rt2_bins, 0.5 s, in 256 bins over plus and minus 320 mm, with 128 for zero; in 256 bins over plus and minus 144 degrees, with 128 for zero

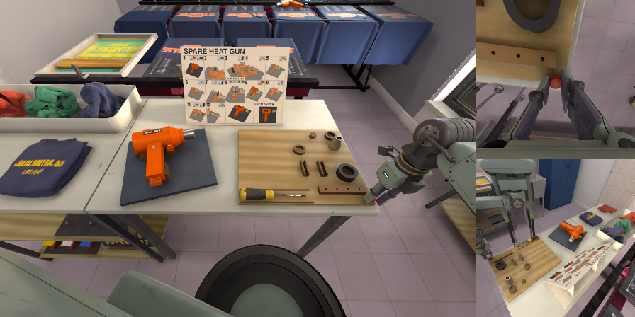R 618 -262 40, 0 0 -100, 45 -89 0, 18. Base. Head 20 50. Camera 228 26 536, 60 22 -77, 34 -94 0

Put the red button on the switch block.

0 126 149 143 128 128 128 226 128 128 128 128 128
